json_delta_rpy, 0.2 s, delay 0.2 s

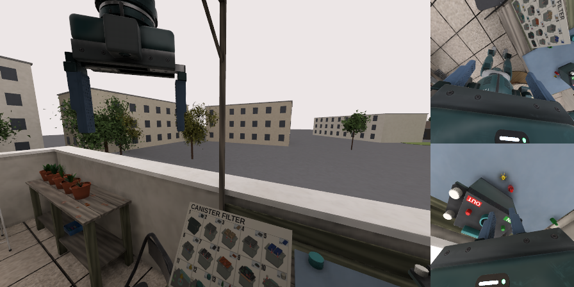R 138 -698 240, 11 0 -99, -5 100 -1, 30. L 351 21 607, 0 0 -100, 0 -100 0, 110. Base. Camera 118 -27 607, 95 -29 -14, -29 -96 0

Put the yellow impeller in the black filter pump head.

{"right": {"position": {"x": -4.3, "y": 2.0, "z": -51.0}, "rotation": {"roll": -0.1, "pitch": -0.6, "yaw": -2.4}}}
